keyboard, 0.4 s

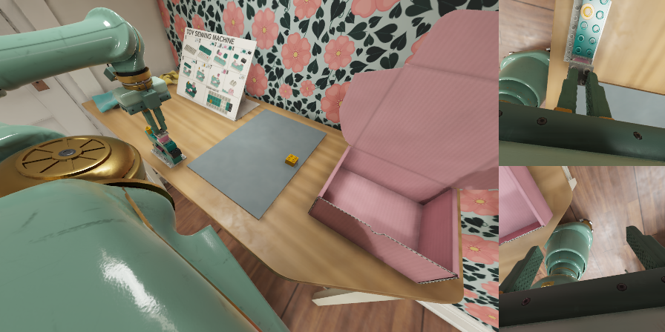R 412 194 -19, 0 100 0, 66 0 -75, 110. L -263 290 404, 0 100 -1, 63 1 78, 12. Base. Head 49 49. Camera 422, 0 75 66, 100 0 0

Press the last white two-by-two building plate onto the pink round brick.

L> d1 r51
